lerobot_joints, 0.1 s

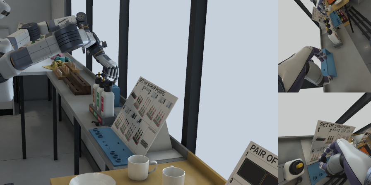R joints 120 29 -111 99 80 -94 111, 586 -166 239, 1 0 -100, 68 -73 1, 8, tips 17 31 124, 17 63 125, 7 45 63, -10 42 56, -22 42 51. L joints 114 51 -103 53 134 -92 -70, 601 385 303, 0 0 -100, -24 97 0, 52, tips 15 -13 124, 23 -81 126, 6 -81 125, -10 -40 66, -21 -39 59. Torso joints 631. Base. Camera 36 -1906 659, 36 90 -25, 93 -37 4
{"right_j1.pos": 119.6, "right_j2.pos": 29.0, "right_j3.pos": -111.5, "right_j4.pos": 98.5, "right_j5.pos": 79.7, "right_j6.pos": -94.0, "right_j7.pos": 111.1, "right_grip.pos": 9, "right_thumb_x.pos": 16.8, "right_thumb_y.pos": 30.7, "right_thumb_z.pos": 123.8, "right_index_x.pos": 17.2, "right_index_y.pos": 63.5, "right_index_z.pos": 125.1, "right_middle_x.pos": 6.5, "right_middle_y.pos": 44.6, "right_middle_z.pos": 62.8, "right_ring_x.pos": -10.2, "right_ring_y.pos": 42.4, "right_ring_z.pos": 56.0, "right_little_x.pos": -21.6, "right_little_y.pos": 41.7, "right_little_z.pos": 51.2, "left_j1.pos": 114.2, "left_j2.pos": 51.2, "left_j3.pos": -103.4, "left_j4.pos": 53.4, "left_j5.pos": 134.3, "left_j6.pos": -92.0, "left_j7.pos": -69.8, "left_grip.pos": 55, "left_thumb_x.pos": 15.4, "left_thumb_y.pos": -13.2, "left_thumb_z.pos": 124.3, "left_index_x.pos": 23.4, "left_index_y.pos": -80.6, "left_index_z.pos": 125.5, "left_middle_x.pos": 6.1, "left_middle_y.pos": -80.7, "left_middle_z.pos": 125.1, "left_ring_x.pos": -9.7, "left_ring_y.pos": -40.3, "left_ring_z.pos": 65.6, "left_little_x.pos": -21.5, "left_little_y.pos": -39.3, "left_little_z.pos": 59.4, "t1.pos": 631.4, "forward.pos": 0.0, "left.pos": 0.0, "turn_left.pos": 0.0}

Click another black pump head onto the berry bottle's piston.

{"right_j1.pos": 119.4, "right_j2.pos": 19.3, "right_j3.pos": -109.6, "right_j4.pos": 89.2, "right_j5.pos": 85.1, "right_j6.pos": -100.4, "right_j7.pos": 117.0, "right_grip.pos": 0, "right_thumb_x.pos": 19.2, "right_thumb_y.pos": 58.6, "right_thumb_z.pos": 112.8, "right_index_x.pos": 20.2, "right_index_y.pos": 36.3, "right_index_z.pos": 113.9, "right_middle_x.pos": 6.5, "right_middle_y.pos": 44.7, "right_middle_z.pos": 62.8, "right_ring_x.pos": -10.4, "right_ring_y.pos": 42.0, "right_ring_z.pos": 56.2, "right_little_x.pos": -20.9, "right_little_y.pos": 40.8, "right_little_z.pos": 51.8, "left_j1.pos": 114.1, "left_j2.pos": 51.3, "left_j3.pos": -103.4, "left_j4.pos": 53.5, "left_j5.pos": 134.3, "left_j6.pos": -91.9, "left_j7.pos": -69.8, "left_grip.pos": 55, "left_thumb_x.pos": 15.3, "left_thumb_y.pos": -13.4, "left_thumb_z.pos": 124.3, "left_index_x.pos": 23.4, "left_index_y.pos": -80.4, "left_index_z.pos": 125.5, "left_middle_x.pos": 5.4, "left_middle_y.pos": -81.0, "left_middle_z.pos": 125.1, "left_ring_x.pos": -10.1, "left_ring_y.pos": -40.5, "left_ring_z.pos": 65.3, "left_little_x.pos": -21.4, "left_little_y.pos": -39.6, "left_little_z.pos": 59.0, "t1.pos": 632.4, "forward.pos": 0.0, "left.pos": -0.2, "turn_left.pos": 0.0}
